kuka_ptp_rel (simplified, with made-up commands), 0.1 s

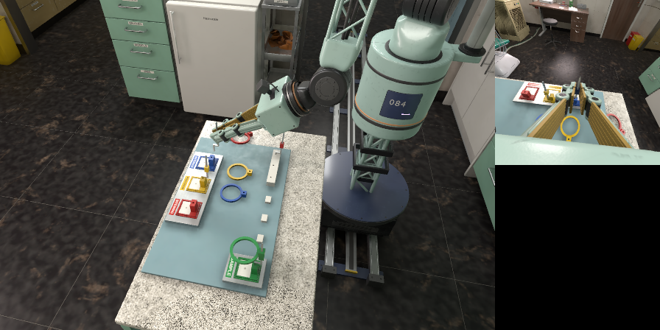R joints 28 43 123 73 -48 -18, 590 -570 155, 0 -80 -60, -100 0 1, 10. Torso joints 190. Base. Camera 1276 -342 788, -67 -15 -73, -21 98 0

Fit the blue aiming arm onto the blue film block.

PTP_REL {A1 0.26, A2 0.47, A3 -0.28, A4 -0.44, A5 0.00, A6 0.28}
GRIP(0.0)
